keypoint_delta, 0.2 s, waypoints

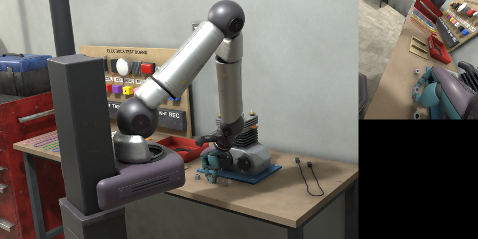R 60 636 1575, 0 100 0, -49 0 87, 5, tips 15 32 124, 16 59 125, 7 44 67, -10 40 59, -21 40 54. Base. Camera 1451, -2 26 97, 100 7 0

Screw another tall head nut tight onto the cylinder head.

R500460500497500504503500496t501511497i501490497m500501496r500501498l500501499 B500501500
